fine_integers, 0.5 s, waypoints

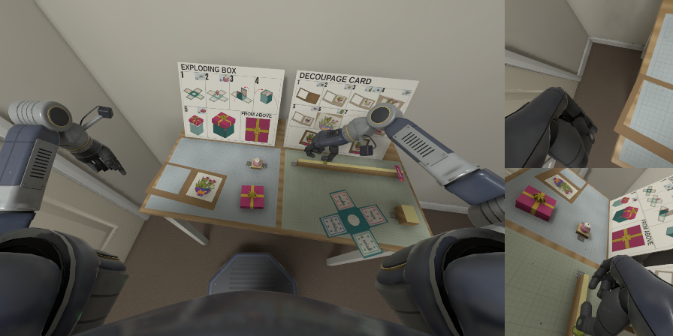R 489 -245 73, -3 -1 -100, 35 94 -2, 11, tips 17 29 107, 18 65 108, 6 44 74, -10 40 66, -22 39 59. L 408 440 101, -37 -38 -85, -60 -60 53, 0, tips 21 -44 80, 17 -47 124, 6 -44 74, -10 -40 66, -22 -38 60. Base. Head 0 56. Camera 104 0 581, 56 0 -83, 0 -100 0
48859,-24512,7300,-5500,-30673,191,1086,1727,2865,10677,1781,6536,10812,578,4366,7379,-967,3978,6624,-2152,3892,5930,40817,44039,10145,24097,-10015,-2778,0,2122,-4420,8030,1733,-4695,12424,612,-4365,7407,-984,-4028,6618,-2225,-3831,6026,0,0,0,0,9774

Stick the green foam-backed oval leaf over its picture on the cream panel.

50529,-30138,5963,-2420,-31287,85,1090,1731,2858,10678,1775,6546,10816,573,4368,7391,-968,3980,6632,-2135,3893,5915,40808,44044,10120,24094,-10014,-2781,0,2076,-4383,8051,1691,-4852,12497,613,-4365,7398,-979,-3976,6615,-2223,-3832,6018,4,1,0,3,9772
